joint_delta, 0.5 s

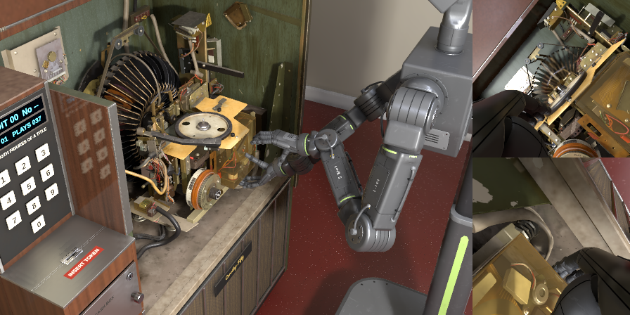R joints 39 6 -85 53 -30 -38 -79, 601 6 107, 97 20 11, 11 5 -99, 81, tips 15 -13 103, 18 88 105, 3 90 105, -11 90 102, -24 88 86. L joints 0 23 -40 126 -41 -63 53, 468 113 282, 60 9 -79, -79 0 -61, 81, tips 13 11 103, 18 -89 104, 3 -90 106, -10 -90 102, -23 -88 86. Torso joints 745. Camera -134 1374 1221, 40 -72 -57, -87 -49 0

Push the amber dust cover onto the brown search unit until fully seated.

R508505499506551504467487t509532505i500501500m500500500r500500500 L502499500498502500499500t500500500i500500500m500500500r500500500l500500500
